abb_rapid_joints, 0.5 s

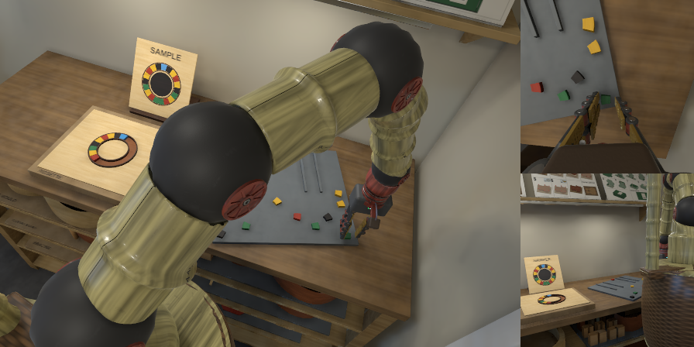R joints 22 42 31 76 1 31 -45, 615 -238 928, 0 1 -100, 37 -93 -1, 32. Torso joints 415. Base. Camera -10 -185 1768, 60 24 -76, 49 -86 11
MoveAbsJ [22.4,41.8,30.5,76.4,1.1,30.9,-45.2], vmax, fine, tool0;
g_MoveTo 31.9;
Set_torso [415.0];
Set_base [0.0,0.0,0.0];

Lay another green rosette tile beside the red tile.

MoveAbsJ [22.2,41.8,30.6,76.5,1.1,30.7,-45.0], vmax, fine, tool0;
